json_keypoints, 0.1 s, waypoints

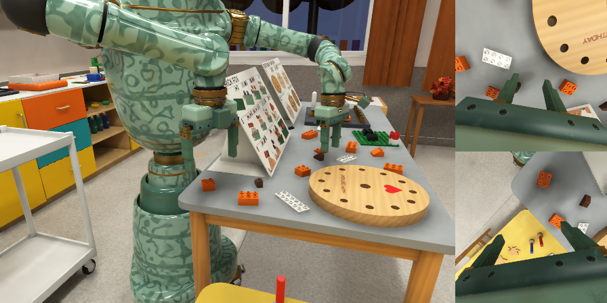R 446 -163 865, 0 0 -100, 0 100 0, 110. L 499 243 807, 5 0 -100, -2 -100 0, 48. Base. Camera 924 -548 1110, -70 63 -35, 67 74 -1
{"right": {"points": [445.9, -162.9, 985.4, 445.9, -228.3, 865.7, 445.9, -98.3, 865.2]}, "left": {"points": [492.2, 242.8, 927.3, 497.9, 209.2, 807.3, 499.2, 276.8, 807.5]}, "base": [0.0, 0.0, 0.000]}

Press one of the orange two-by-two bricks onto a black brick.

{"right": {"points": [446.0, -162.5, 985.6, 445.9, -227.6, 865.6, 445.9, -97.6, 865.5]}, "left": {"points": [483.3, 168.9, 923.4, 479.0, 134.8, 803.6, 490.6, 201.4, 803.3]}, "base": [-0.1, 0.3, 0.000]}
